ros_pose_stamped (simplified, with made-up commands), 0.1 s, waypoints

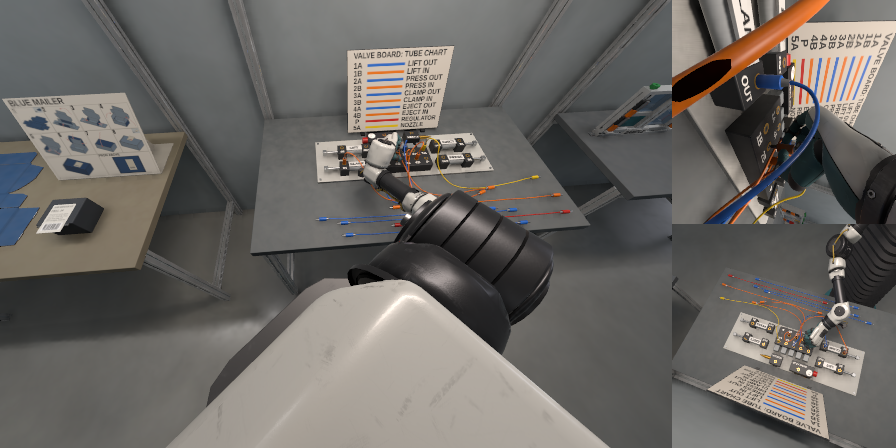R 339 -698 68, -38 -66 -64, 87 -50 0, 2, tips 17 34 106, 18 58 109, 6 45 63, -10 43 56, -22 42 51. Base. Head -45 60. Camera 39 -54 695, 35 -35 -87, -71 -71 0
pose: {position: {x: 0.3391, y: -0.6975, z: 0.0676}, orientation: {x: 0.784, y: 0.456, z: -0.366, w: 0.211}}
gripper: {position: 0.0022}
thumb: {thumb_x: 0.0166, thumb_y: 0.0342, thumb_z: 0.1064}
index: {index_x: 0.0182, index_y: 0.0576, index_z: 0.1091}
middle: {middle_x: 0.0064, middle_y: 0.0451, middle_z: 0.0627}
ring: {ring_x: -0.0103, ring_y: 0.0428, ring_z: 0.0556}
little: {little_x: -0.0219, little_y: 0.0420, little_z: 0.0508}
base: {forward: 0.0000, left: 0.0000, turn_left: 0.000}
head: {pan: -0.784, tilt: 1.047}

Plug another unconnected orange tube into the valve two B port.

pose: {position: {x: 0.3402, y: -0.6934, z: 0.0725}, orientation: {x: 0.783, y: 0.456, z: -0.366, w: 0.211}}
gripper: {position: 0.0000}
thumb: {thumb_x: 0.0177, thumb_y: 0.0392, thumb_z: 0.1044}
index: {index_x: 0.0192, index_y: 0.0506, index_z: 0.1060}
middle: {middle_x: 0.0064, middle_y: 0.0450, middle_z: 0.0630}
ring: {ring_x: -0.0106, ring_y: 0.0421, ring_z: 0.0561}
little: {little_x: -0.0214, little_y: 0.0417, little_z: 0.0515}
base: {forward: 0.0000, left: -0.0001, turn_left: 0.000}
head: {pan: -0.779, tilt: 1.045}
